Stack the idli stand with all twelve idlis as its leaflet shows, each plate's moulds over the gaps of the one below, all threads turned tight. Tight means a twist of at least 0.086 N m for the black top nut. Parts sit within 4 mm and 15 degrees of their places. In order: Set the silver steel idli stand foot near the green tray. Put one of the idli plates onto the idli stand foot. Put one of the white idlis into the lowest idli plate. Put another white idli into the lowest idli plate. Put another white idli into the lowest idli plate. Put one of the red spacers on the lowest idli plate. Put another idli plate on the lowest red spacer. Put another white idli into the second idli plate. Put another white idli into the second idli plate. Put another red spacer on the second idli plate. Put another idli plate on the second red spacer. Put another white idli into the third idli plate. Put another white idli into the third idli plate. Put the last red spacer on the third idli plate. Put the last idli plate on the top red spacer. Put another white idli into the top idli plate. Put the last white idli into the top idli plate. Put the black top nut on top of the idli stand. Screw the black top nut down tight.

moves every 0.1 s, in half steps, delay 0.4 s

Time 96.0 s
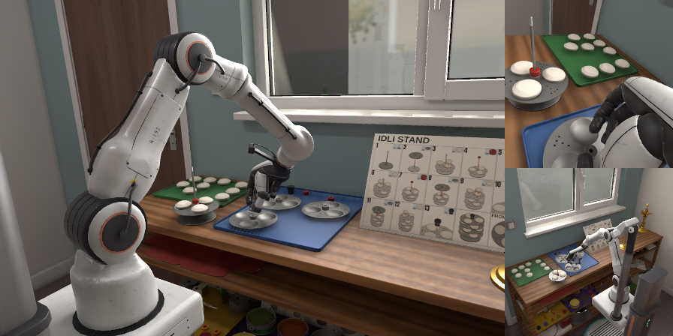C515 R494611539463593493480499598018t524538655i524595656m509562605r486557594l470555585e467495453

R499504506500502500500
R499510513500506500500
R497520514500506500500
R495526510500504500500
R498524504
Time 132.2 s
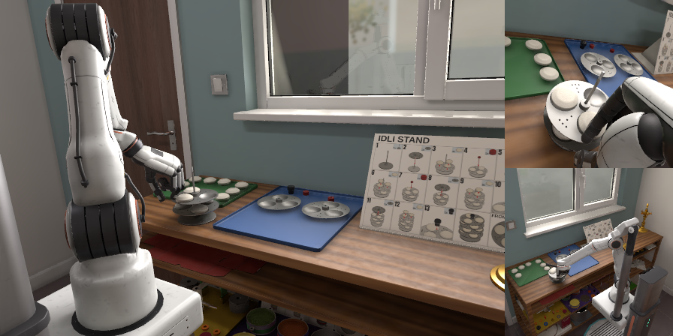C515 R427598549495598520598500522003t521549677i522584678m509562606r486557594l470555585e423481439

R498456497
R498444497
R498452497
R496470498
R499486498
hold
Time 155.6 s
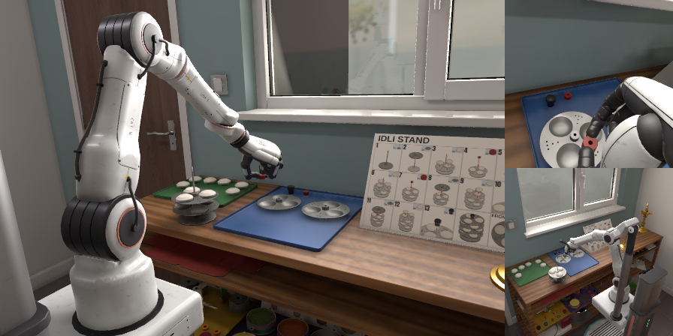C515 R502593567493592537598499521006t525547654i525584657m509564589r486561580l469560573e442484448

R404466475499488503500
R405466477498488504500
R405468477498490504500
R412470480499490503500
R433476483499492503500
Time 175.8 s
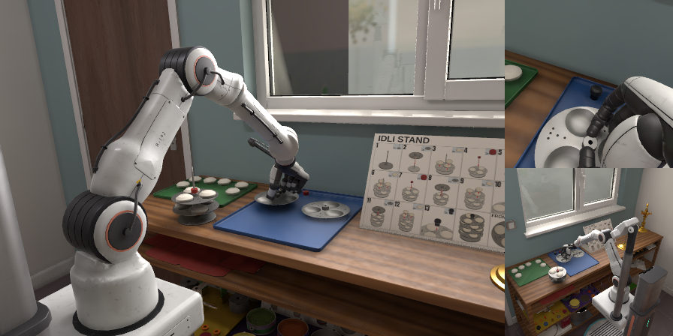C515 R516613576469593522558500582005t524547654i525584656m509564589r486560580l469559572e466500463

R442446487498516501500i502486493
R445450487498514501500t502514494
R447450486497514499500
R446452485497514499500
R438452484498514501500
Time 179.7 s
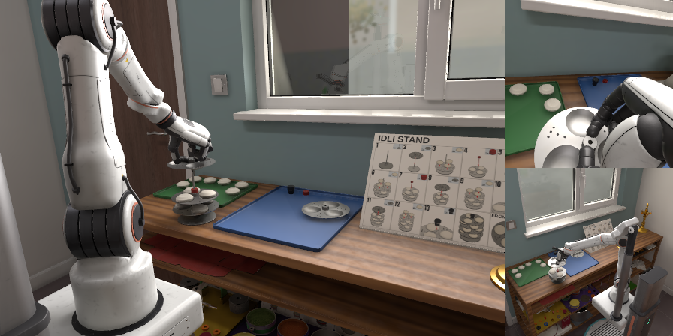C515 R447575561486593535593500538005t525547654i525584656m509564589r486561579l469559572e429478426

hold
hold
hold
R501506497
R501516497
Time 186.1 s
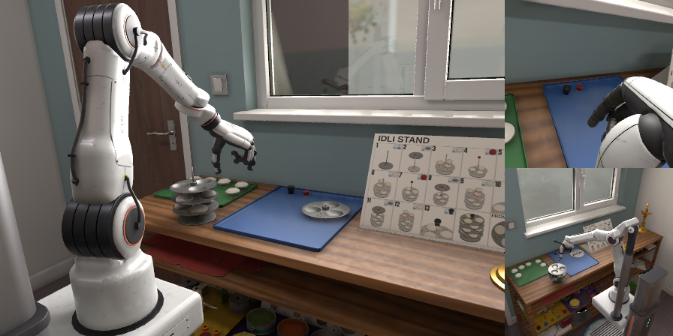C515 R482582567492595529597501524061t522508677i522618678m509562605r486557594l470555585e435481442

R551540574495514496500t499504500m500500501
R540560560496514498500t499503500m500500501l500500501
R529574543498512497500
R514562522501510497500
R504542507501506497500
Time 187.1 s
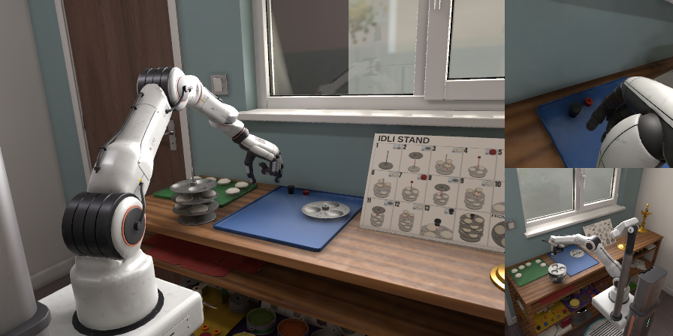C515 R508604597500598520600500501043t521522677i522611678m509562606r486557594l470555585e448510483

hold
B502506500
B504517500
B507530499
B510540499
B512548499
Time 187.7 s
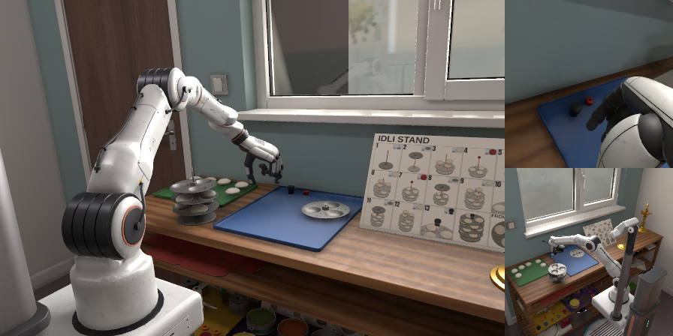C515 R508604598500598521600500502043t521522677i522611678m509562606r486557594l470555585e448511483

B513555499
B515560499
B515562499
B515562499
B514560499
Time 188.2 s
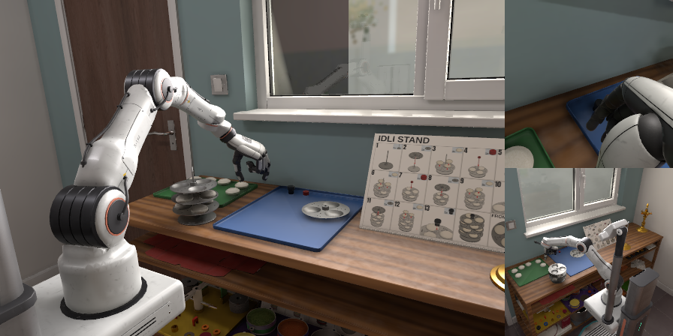C515 R495604612500598521600500501043t521522677i522611678m509562606r486557594l470555585e436511496

B513554500
B511545500
B509535500
B506524499
B503513500
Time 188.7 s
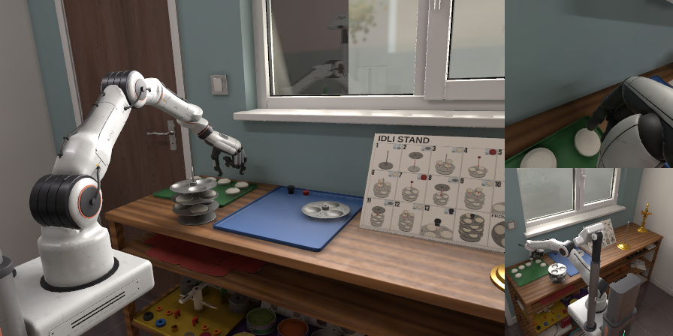C515 R472604637500598520600500501043t521522677i522611678m509562606r486557594l470555585e413511521

hold
hold
hold
hold
hold
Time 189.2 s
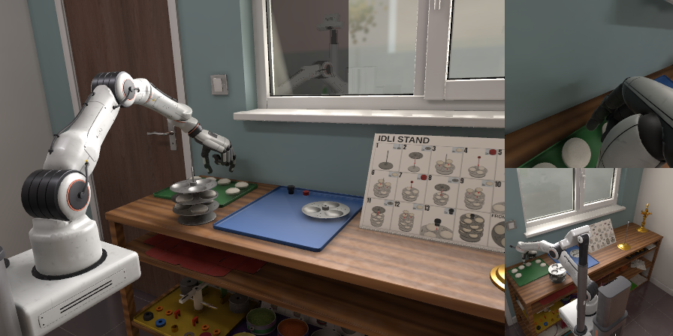C515 R462604648500598520600500501043t521522677i522611678m509562606r486557594l470555585e402510534

hold
R501500497
R506506498
R511516498
R513528499
R513538499
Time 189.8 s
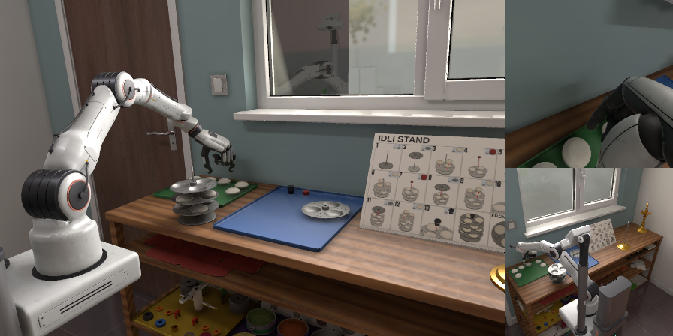C515 R462604648500598521600500501043t521522677i522611678m509562606r486557594l470555585e401511534

R509538499
R504530500
R501524497
R501518497
R501508497
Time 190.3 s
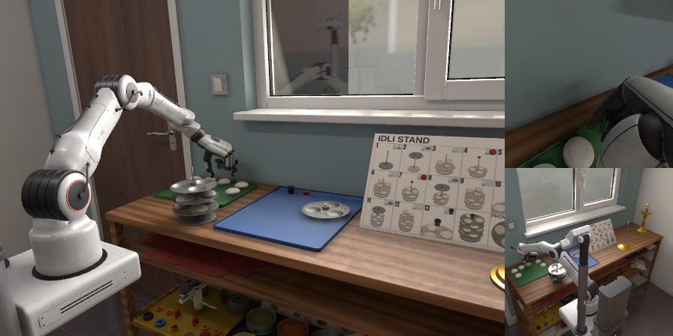C515 R464611648500598520600500501043t521522677i522611678m509562606r486557594l470555585e403514536

R501502497
hold
hold
Rt501506500i500495500
hold
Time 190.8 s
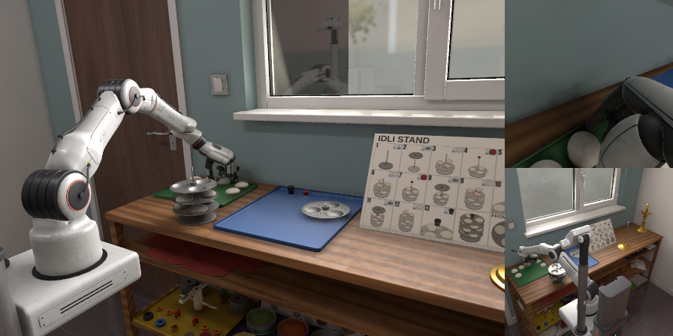C515 R465617648500598521600500501043t521522677i522611678m509562606r486557594l470555585e404516538

Rt500506500i499495500
Rt500505500i500495500
Rt500505500i500495500
Rt500505500i500494500
Rt500503499i500497499m500500499l501500499
Rt500504499i500495499m500500496r500500496l501501497
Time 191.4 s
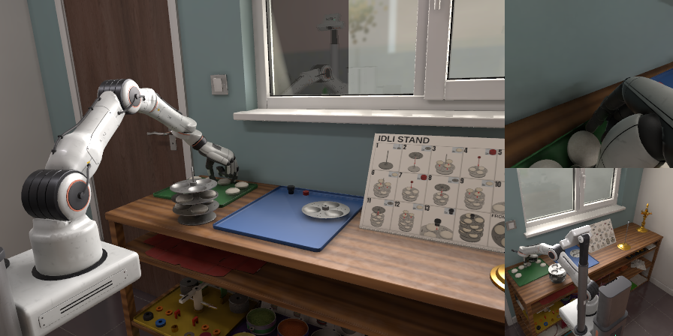C515 R465617648500598521600500501035t521528677i521606678m509562606r486557594l470555585e404516538

Rm500499495l501500496
Rt501506499i501494499m500500495r500500496l500500496
Rm500500495r499500496l500500497
Ri500495499m500500496r499500496l500501497
Rm500500496r500501496l500501497
hold
Rm500501498r500502498l500501498
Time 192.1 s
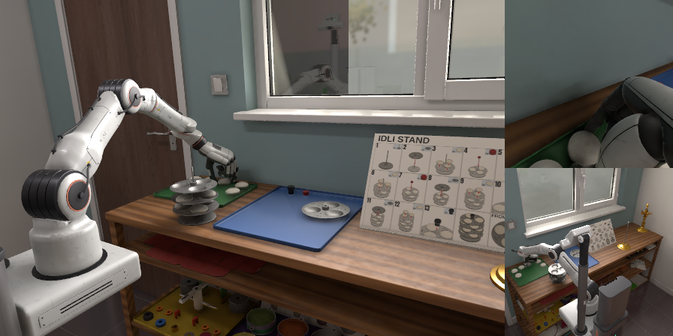C515 R465617648500598521600500501031t521530677i521603678m509561601r486557590l470556581e404516538

R501496497
hold
hold
hold
R501482497
R498464494
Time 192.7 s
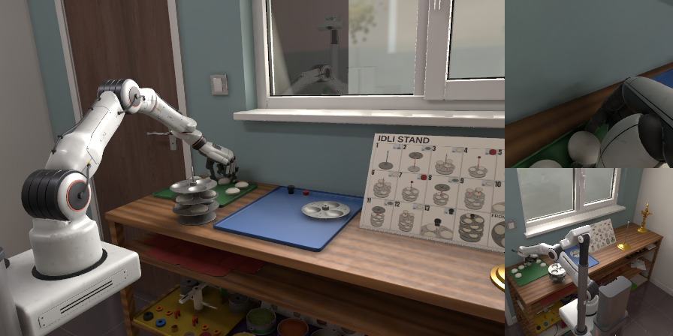C515 R465617648500598521600500501029t522531676i521602678m509562595r486559584l469558576e404516538

R491444470501506502500
R481434444501510502500
R474432426500516500500
R473438420498520501500
R472442418498520501500
R470444415498520501500
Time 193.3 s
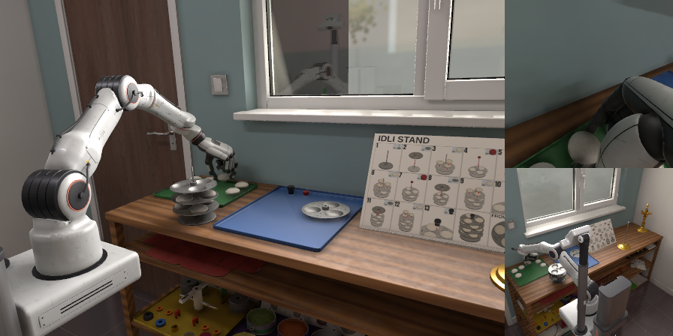C515 R464611646500598521600500499029t522532676i521601677m509562594r486559584l469558576e403512535

R470444412496522500500
R471444414496522500500t499504500i501496500l501500500
R471446414497522502500
R471448414497520502500
R470448412497522502500t500505499i501495499
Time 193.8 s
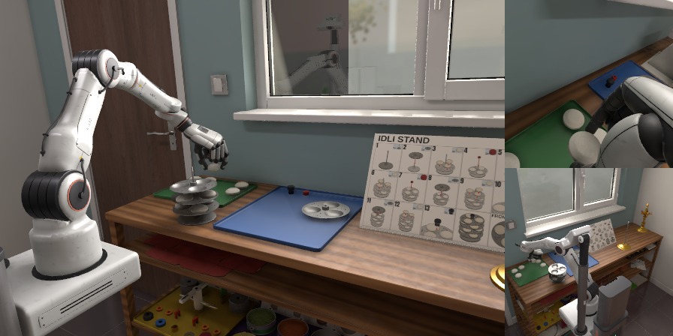C515 R457594625504597522598500482028t522532676i521601677m509562594r486559584l469558576e396494518

R470446412498522501500
R469450413497522502500
R469454411497522502500
R468458409496520500500
R470462408496520500500
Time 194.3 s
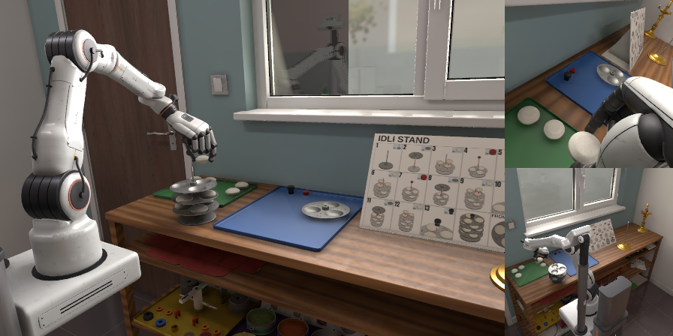C515 R449579602508597521593500463028t521532677i522601678m509562594r486559584l470558576e390484500

R467480407497522502500
R468502409497522502500
R476538428497522502500
R485566450497520502500
R492564477496516500500
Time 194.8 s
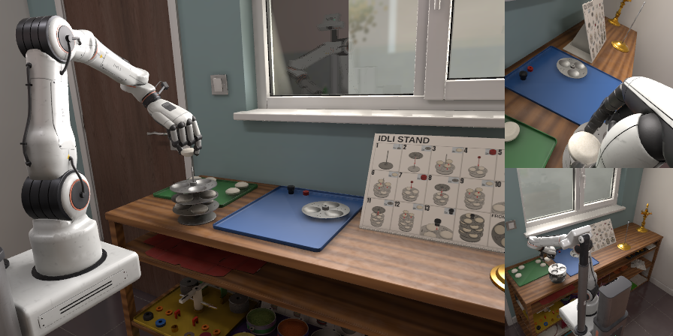C515 R441567578512597519584500446027t521533676i522600678m509562594r486559584l470558576e385478481

R496544490497510499500
R501522497498504501500
R501506497
hold
Rt502504500i500496500
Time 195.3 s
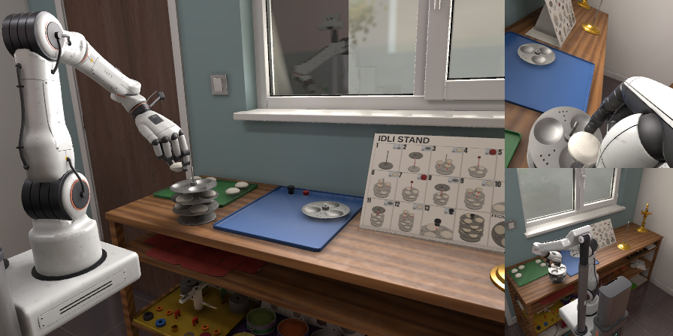C515 R435577562514598516573501431027t521533676i522600678m509562594r486559584l470558576e383478475

hold
R502506499
R502516499t500505499i500495499
R502528499
R502532496
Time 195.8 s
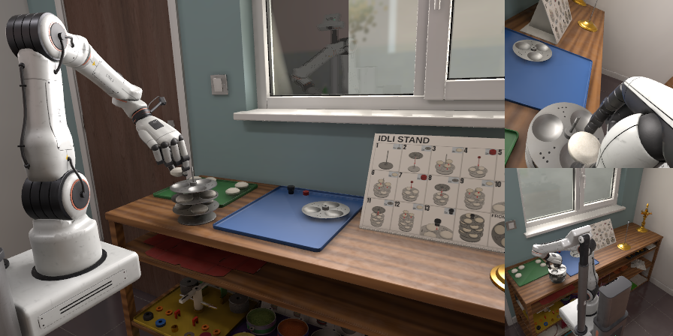C515 R435580562514598515571500430027t521533676i522600678m509562594r486559584l470558576e384478477

R502528496
R501518497
R499508498
hold
hold
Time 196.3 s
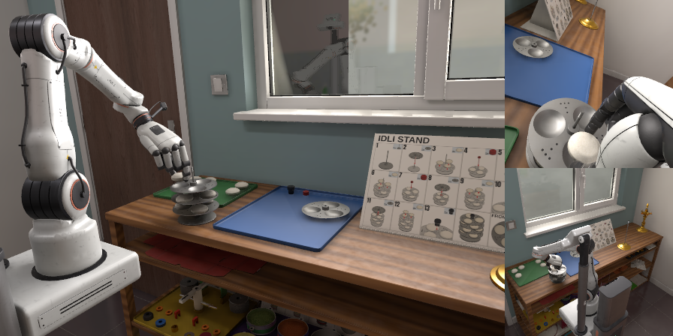C515 R435585562514598515571500430027t522533677i521600678m509562594r486559584l470558576e384478480

R502498499
hold
hold
R502500499
hold
R502500499
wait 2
Rt499502500i500497500
Rt500499500i500500501
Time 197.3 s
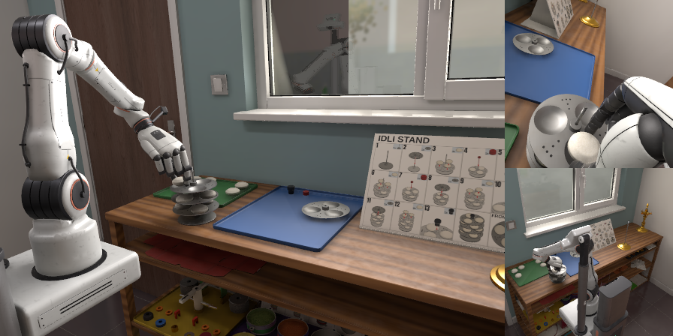C515 R436588562514598515571500430026t522533676i521600678m509562594r486559584l470558576e384478481

Ri500501500
Rt500498500i500502500
Rt500498500i500502499
Rt500497500i500503500
Rt500492500i500508500m500500504r500499503l500499502
Rt500492500i500508500m500499507r500501504l500498506
Rm500500508r500501505
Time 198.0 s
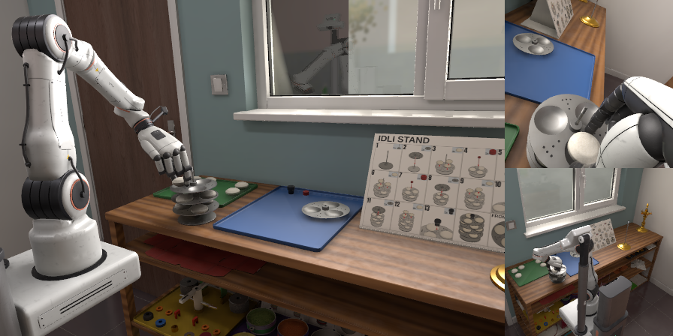C515 R436588562514598515571500430029t522532677i521601678m509562594r486559584l470558576e384478481

Rm500500506r499500504l501499505
hold
Rm500500502r500499502l501500502
R501490497r500499502
R501474497l500500501
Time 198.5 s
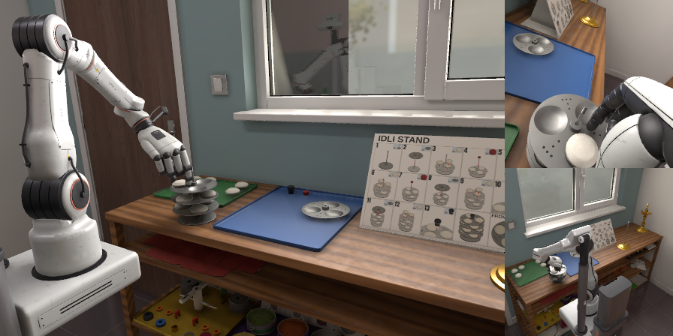C515 R436588562514598515571500430042t522523677i521610678m509561601r486560588l469556581e384478481

R492454505500498500500r500499502
R476434515500492500500
R459446533500486500500
R446482553500478500500
R450514574500472500500
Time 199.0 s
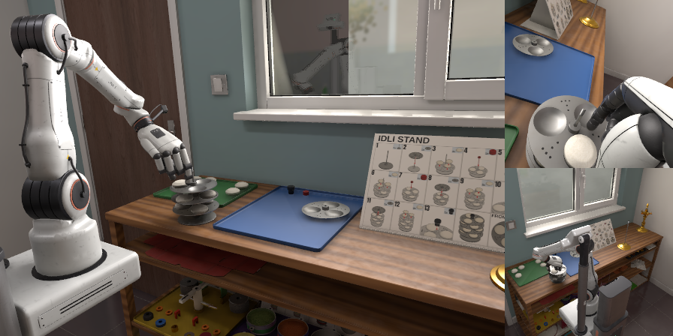C515 R436586562514598515572500430043t522522677i521611678m509562605r486558592l470556584e384478480

R469528589500472500500
R487532596500472500500
R497534599501470502500
R500532597504470502500
R504532599503470501500
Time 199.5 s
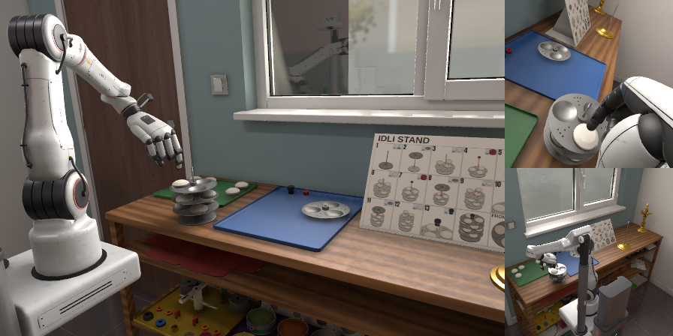C515 R425577573512598517582500442043t522522677i521611678m509562605r486557593l469555584e383478481

R506532598504470500500
R508532599504470500500
R510530598504470500500
R511530600503470501500
R512530597503470501500
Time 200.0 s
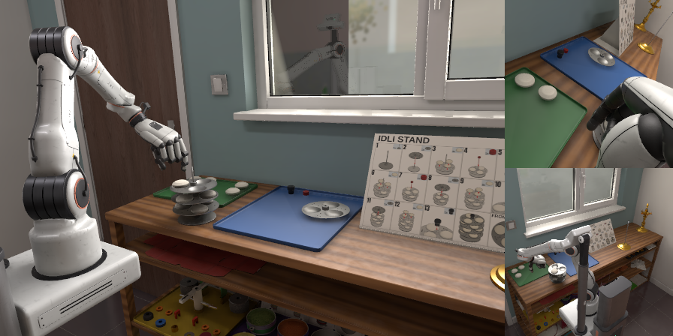C515 R423586600507598518594499466043t522522677i521611678m509562605r486557593l469555584e383484500

R512532597504470500500
R512530597506472501500
R513530598506472501500
R513530596504472500500
R512530594504472500500
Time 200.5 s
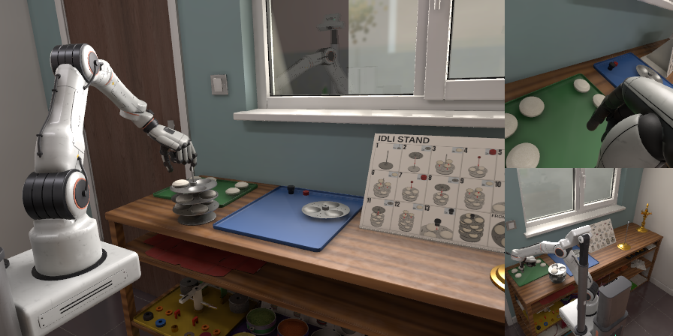C515 R425596628502598518600500492043t522522677i521611678m509562605r486557593l469555584e385493518

R509526582504474500500
R509518558504482500500
R504508533504490500500
R502502511
hold
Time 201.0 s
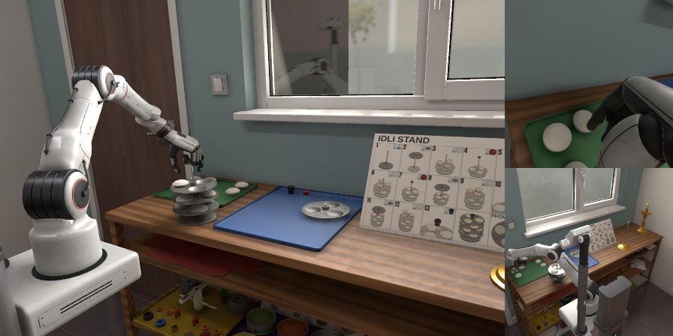C515 R428604654496598518598501518043t522522677i521611678m509562605r486557593l469555584e389507534

hold
R511506502503500501500
R520518506
R517530504
R507536500
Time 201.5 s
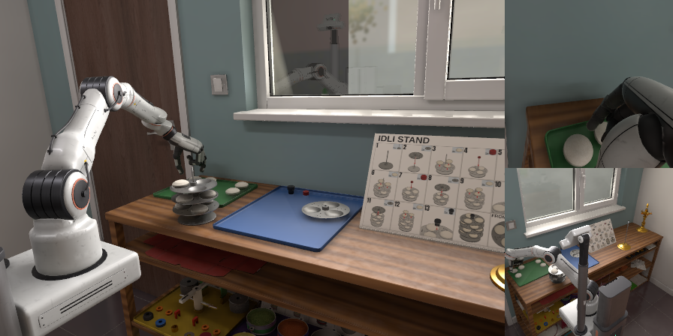C515 R429607663494598519596500527043t522522677i521611678m509562605r486557593l469555584e390513538

R502532499
R501526497502500499500
R501514497
hold
hold
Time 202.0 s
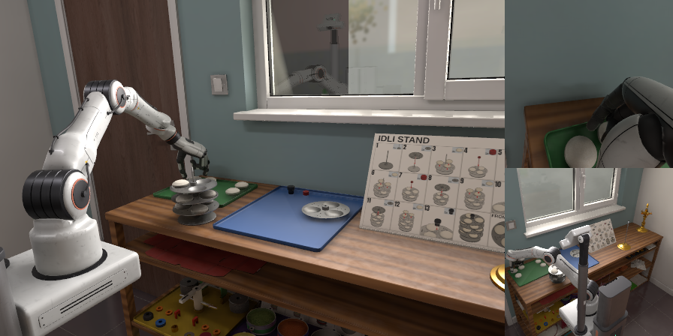C515 R432613664494598520596500527043t522522677i521611678m509562605r486557593l469555584e392516540

hold
hold
hold
R501494497
hold
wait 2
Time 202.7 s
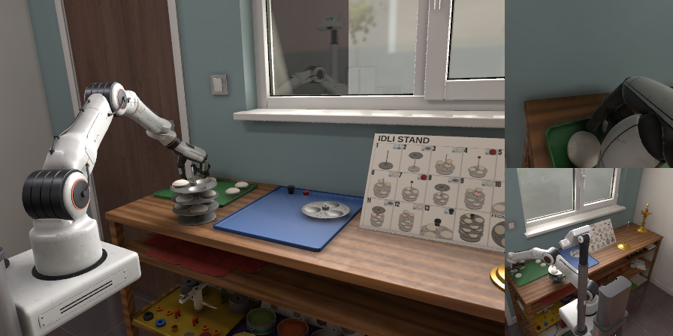C515 R432617664494598520596500527043t522522677i521611678m509562605r486557593l469555584e392518541

Rt499506500i500495500
hold
Rt500506500i500495500
Rt500505500i500495500
Rt500504500i500495500
Rt500504500i500495500
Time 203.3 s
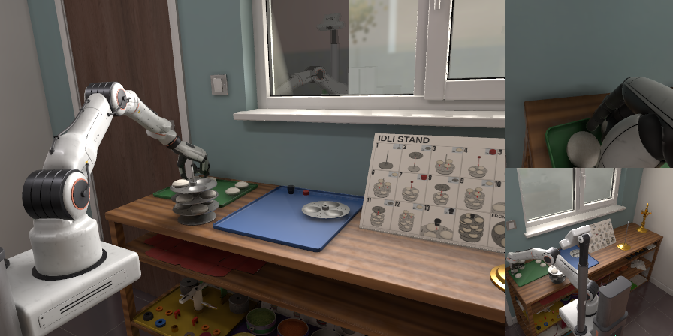C515 R432617664494598520596500527039t521525677i521608678m509562605r486557593l469555584e392517541

Rt500502499i500497499
Rt501504499i501495499m500500496r500500496l501501497
Rl501501496
Rt501506500m500500495r500500496
Rm500500495r500500496l501501497
Rr500501496l500501497
Rm500500496r500501496l500501497
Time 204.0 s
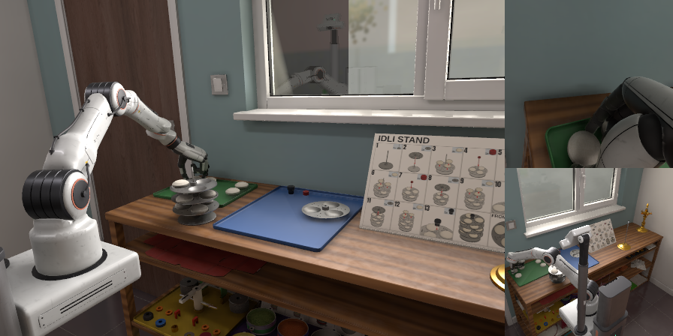C515 R432617664494598520596500527031t521530676i521603678m509562604r486557593l470556584e392517541

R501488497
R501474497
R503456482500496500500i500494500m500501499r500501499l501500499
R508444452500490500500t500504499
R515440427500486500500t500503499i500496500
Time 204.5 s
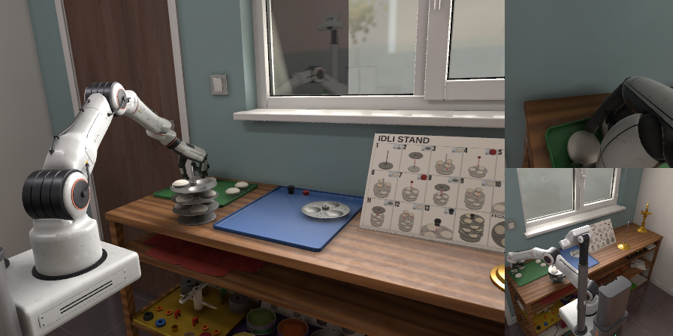C515 R432617664494598520596500527029t522532677i522603678m509562596r486558585l469558577e392517541

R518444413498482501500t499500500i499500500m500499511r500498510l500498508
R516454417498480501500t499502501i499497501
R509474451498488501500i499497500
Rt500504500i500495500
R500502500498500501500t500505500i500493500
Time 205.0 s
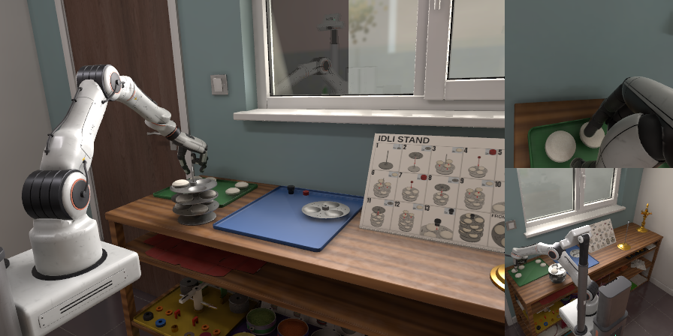C515 R434604653493598520594499535021t522537676i522596678m509563595r486559585l470558577e393505531

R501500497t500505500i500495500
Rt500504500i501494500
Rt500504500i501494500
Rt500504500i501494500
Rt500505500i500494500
